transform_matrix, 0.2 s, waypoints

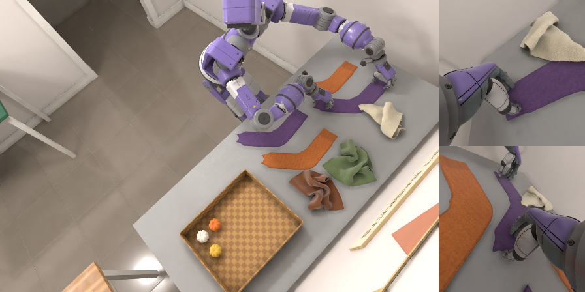R 496 18 18, 0 0 -100, 93 38 0, 44, tips 15 17 124, 21 76 125, 4 76 125, -12 77 122. L 710 253 19, 0 1 -100, -98 17 0, 44, tips 15 -17 125, 21 -76 125, 4 -77 125, -12 -77 122. Base. Camera 691 -830 1311, -38 26 -89, 82 54 -19
right matrix: -0.380 0.925 -0.004 0.496 0.925 0.380 -0.003 0.018 -0.001 -0.004 -1.000 0.018; gripper: 0.044; thumb: 0.015 0.017 0.124; index: 0.021 0.076 0.125; middle: 0.004 0.076 0.125; ring: -0.012 0.077 0.122
left matrix: -0.174 -0.985 -0.001 0.710 -0.985 0.174 0.006 0.253 -0.006 0.002 -1.000 0.019; gripper: 0.044; thumb: 0.015 -0.017 0.125; index: 0.021 -0.076 0.125; middle: 0.004 -0.077 0.125; ring: -0.012 -0.077 0.122
base: 0.000 0.000 0.000

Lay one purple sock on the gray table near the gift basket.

right matrix: -0.380 0.925 -0.003 0.496 0.925 0.380 -0.002 0.018 -0.001 -0.004 -1.000 0.017; gripper: 0.037; thumb: 0.015 0.022 0.124; index: 0.021 0.071 0.125; middle: 0.004 0.071 0.125; ring: -0.012 0.072 0.122
left matrix: -0.174 -0.985 -0.001 0.710 -0.985 0.174 0.006 0.253 -0.006 0.002 -1.000 0.017; gripper: 0.038; thumb: 0.015 -0.022 0.125; index: 0.021 -0.071 0.125; middle: 0.004 -0.073 0.125; ring: -0.013 -0.071 0.122
